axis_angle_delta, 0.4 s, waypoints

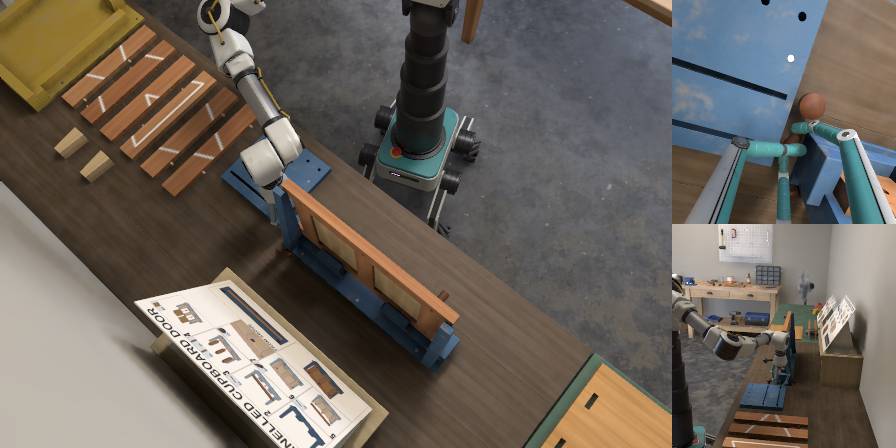R 571 -187 815, -1 9 -100, 52 85 7, 33, tips 0 28 181, 16 9 200, -20 11 202. Base. Camera 1041 252 2255, -31 -20 -93, -37 93 -8

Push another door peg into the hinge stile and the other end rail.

position: 3.1 -1.3 -0.3; rotation: 0.58 -0.30 0.76 10.3; gripper: 3.0; thumb: 0.0 0.0 0.0; index: -0.4 0.0 -0.1; middle: 0.0 0.1 0.0
